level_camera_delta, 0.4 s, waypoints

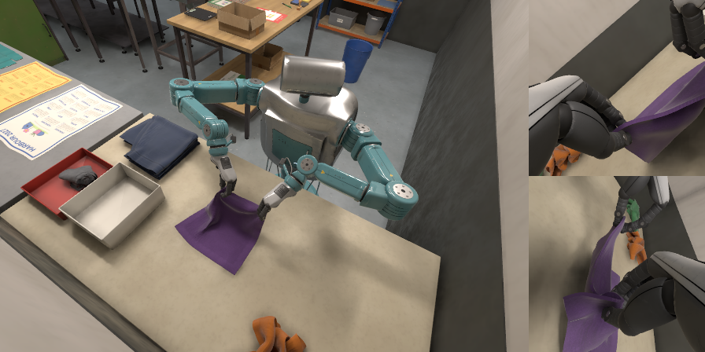R -94 753 512, -21 95 -22, 57 -6 -82, 2, tips 17 41 123, 20 58 125, 4 59 125. L 51 749 419, -30 94 -18, 63 33 70, 0, tips 16 -41 123, 20 -56 125, 5 -55 124. Base. Camera 1684, 6 79 61, 100 -7 0

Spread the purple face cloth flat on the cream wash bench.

R511524517503499497498t500513495i500489496m501494497 L510526516502498496500t501484494i500512495m500504498 B500500500
